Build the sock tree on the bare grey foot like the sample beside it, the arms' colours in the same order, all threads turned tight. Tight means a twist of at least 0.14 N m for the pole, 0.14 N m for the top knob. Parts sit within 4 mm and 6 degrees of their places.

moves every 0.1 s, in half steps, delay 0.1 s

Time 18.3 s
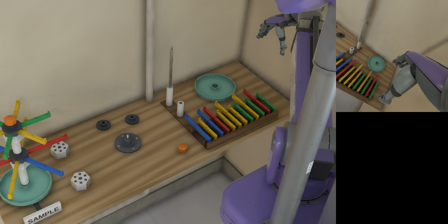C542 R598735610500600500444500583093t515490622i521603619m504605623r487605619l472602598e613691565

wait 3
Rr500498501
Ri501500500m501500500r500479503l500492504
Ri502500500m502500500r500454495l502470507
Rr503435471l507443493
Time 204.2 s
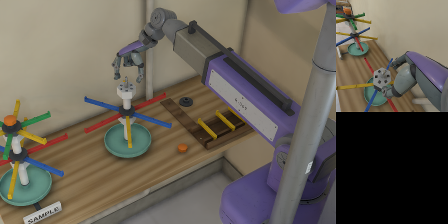C542 R476750575498593464408512537062t515509622i524585623m507586623r491530574l482531565e520703567

R530496516501498503500t500505500i500498500m500495500
R558498532503494503500t500508500i500494500m500491500
R586502543505490504500t500511500i500491500m500489500
R604510547505488502500t500509500i500492500m500489500
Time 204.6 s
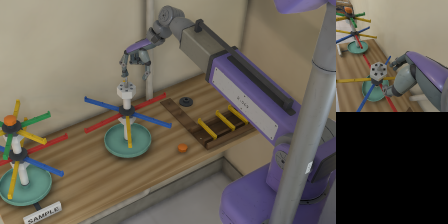C542 R484750580497594465407510534052t515514622i524582623m506580623r491531579l482532570e525704570

R613520542508486501500t500506500i500493500m500489500r500500499
R613530535511484500500t500504500i500493500m500494500
R613540527513480499500t500504500i500492500m500494500
R611546521514478498500t500505500i500491500m500495500
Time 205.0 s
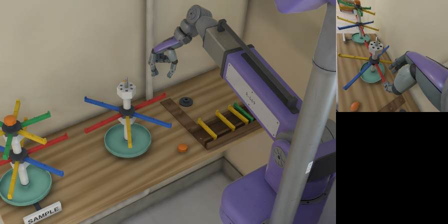C542 R507755589499596471403506525033t515522622i524573623m506568623r491531579l482532570e544707577

R610552514516478498500t500508500i500492500
R610558510516478498500t500504500
R610560508517478497500t500505500
R607560511516476498500t500503499i499498500m500498499
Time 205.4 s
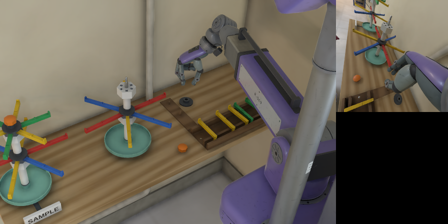C542 R531767592502598482401504510020t515528622i524564623m506563623r491531579l482532570e563716578

R606560512516474498500t500503500i499500500m500500499
R607558515513474499500
R608554518511472500500i500501500m500501500
R608554522510472502500
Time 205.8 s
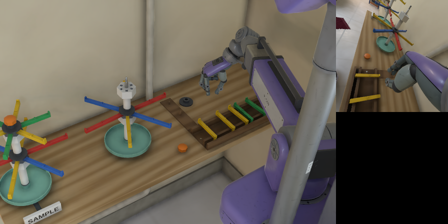C542 R553779595504600493400503492017t515531622i523563623m506563622r491531579l482532570e580725579

R608550529508470501500
R607546535506468501500
R608544542504466502500
R607542546501466503500
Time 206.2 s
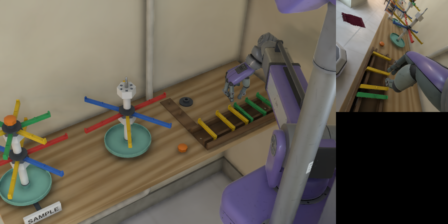C542 R576790602502600500405502470017t515531622i523564623m506564623r491531579l482532570e598734587

R605544545499466502500
R595544543500468500500
R569546531500476500500
R539544520498486499500
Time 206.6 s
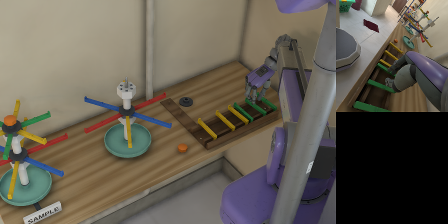C542 R597800611499600500414500449017t515531622i523564623m506563623r491531579l482532570e614743602

R516528509499494497500
hold
hold
hold
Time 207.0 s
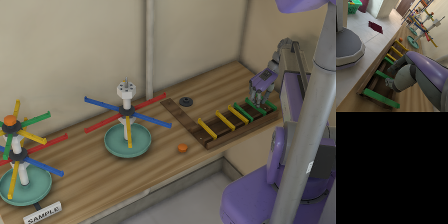C542 R600805613500600500417500445017t515531622i523564623m506563623r491531579l482532570e618749607

hold
hold
R498498499
R496498498
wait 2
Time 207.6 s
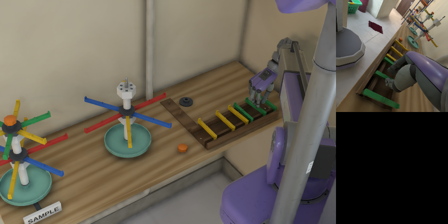C542 R600805613500600500416500445017t515531622i523564623m506563623r491531579l482532570e617749607

R500500500
hold
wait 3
R501500498502490501500
R502502496502480501500
